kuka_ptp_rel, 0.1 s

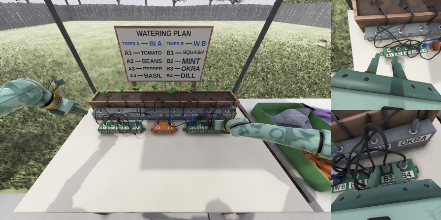R joints 77 56 -100 100 35 -52 93, 593 -313 61, 71 -1 -70, 0 -100 1, 34. L joints 69 72 -61 96 101 -73 23, 558 418 195, 47 -16 -87, -34 -94 -1, 34. Torso joints 314. Base. Head 0 43. Camera 159 0 575, 73 0 -68, 0 -100 0

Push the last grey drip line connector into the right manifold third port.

R: PTP_REL {A1 0.09, A2 0.32, A3 0.05, A4 0.62, A5 0.12, A6 -0.38, A7 0.10}
